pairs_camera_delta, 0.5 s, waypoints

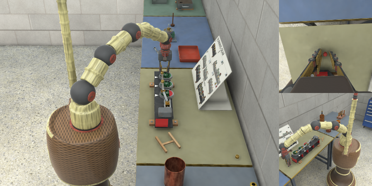R 173 -136 2415, 0 80 59, 100 1 -2, 30. Base. Camera 1345, -1 -81 -59

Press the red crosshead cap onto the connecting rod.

position x=-1 y=+2 z=+1 grip=-30 | base forward=+0 left=+0 turn_left=+0.0
